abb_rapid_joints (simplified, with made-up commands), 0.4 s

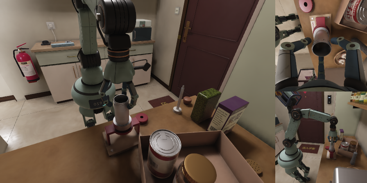R joints 1 17 82 0 73 38, 510 -6 204, 0 0 -100, 78 -62 0, 61, tips 0 -38 146, 33 19 146, -33 19 147. Torso joints 292. Camera 842 -136 474, -72 42 -55, 49 87 3
MoveAbsJ [0.7,17.3,82.5,0.1,73.4,37.8], v10, fine, tool0;
g_MoveTo 60.6;
Set_thumb [0.0,-38.5,146.1];
Set_index [33.0,19.0,146.1];
Set_middle [-33.0,19.4,146.6];
Set_torso [291.9];

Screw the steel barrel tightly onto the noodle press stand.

MoveAbsJ [0.7,17.2,82.6,0.2,73.3,-9.0], v10, fine, tool0;
Set_thumb [0.0,-38.0,146.1];
Set_index [33.1,18.9,146.1];
Set_middle [-33.8,19.2,146.6];
